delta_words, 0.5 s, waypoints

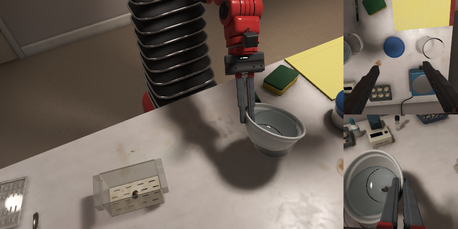R 112 480 384, 0 67 -74, -100 6 6, 6. L 429 269 494, 0 100 0, 92 0 39, 80. Camera 619, -9 76 65, 99 11 0

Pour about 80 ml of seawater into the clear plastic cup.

R right 6 up 8 away 7 tipnear 8 tipleft 8 close 6 L right 0 tipaway 0
